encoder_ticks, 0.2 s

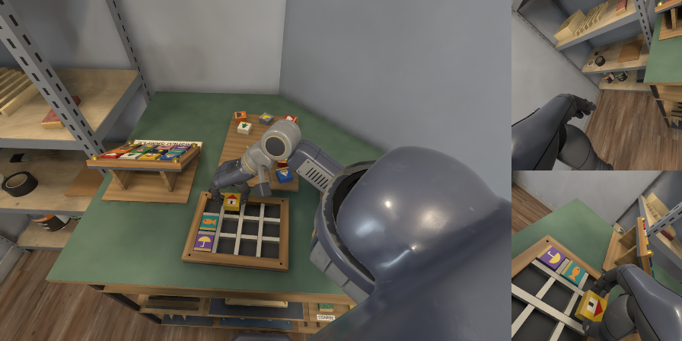R joints 90 46 -83 116 66 -79 -24, 395 -249 61, 0 0 -100, 75 67 0, 38, tips 15 19 124, 24 71 126, 7 72 125, -10 42 56, -22 42 51. L joints 88 63 -55 126 69 -99 20, 373 341 204, 0 0 -100, -100 0 0, 96, tips 15 12 123, 21 -106 124, 4 -106 125, -13 -107 122, -28 -104 102. Torso joints 582. Base. Head -43 49. Camera 89 -53 590, 48 -45 -75, -68 -73 0
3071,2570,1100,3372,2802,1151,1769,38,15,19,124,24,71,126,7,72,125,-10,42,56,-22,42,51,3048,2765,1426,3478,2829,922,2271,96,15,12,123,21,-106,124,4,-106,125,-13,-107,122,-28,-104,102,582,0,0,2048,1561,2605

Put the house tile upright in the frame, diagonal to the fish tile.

3074,2570,1100,3372,2804,1151,1767,23,16,31,122,23,65,124,6,67,123,-10,43,56,-21,41,51,3048,2765,1426,3478,2830,922,2271,96,15,12,123,21,-106,124,4,-106,125,-13,-107,122,-28,-104,102,582,0,0,2048,1563,2605
